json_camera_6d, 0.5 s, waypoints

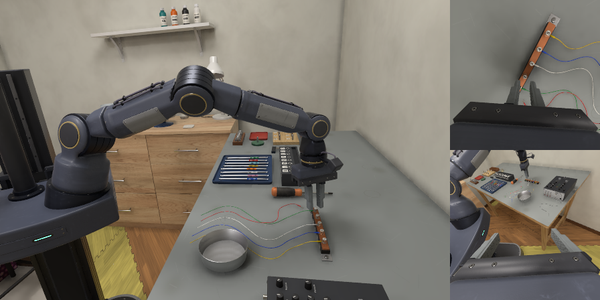R -421 136 276, 68 31 66, 57 34 -75, 110. L 253 152 736, 12 95 28, -97 17 -16, 20. Camera 465, -7 -94 -34
{"right": {"position": [-0.421, 0.136, 0.276], "rotation": [0.461, -0.886, -0.057, 0.571, 0.345, -0.745], "gripper": 0.110}, "left": {"position": [0.253, 0.152, 0.736], "rotation": [0.204, 0.248, -0.947, -0.971, 0.172, -0.164], "gripper": 0.020}}

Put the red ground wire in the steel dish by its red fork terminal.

{"right": {"position": [-0.422, 0.136, 0.276], "rotation": [0.460, -0.886, -0.056, 0.570, 0.343, -0.746], "gripper": 0.110}, "left": {"position": [0.232, 0.128, 0.799], "rotation": [0.540, -0.255, -0.802, -0.740, 0.310, -0.597], "gripper": 0.017}}
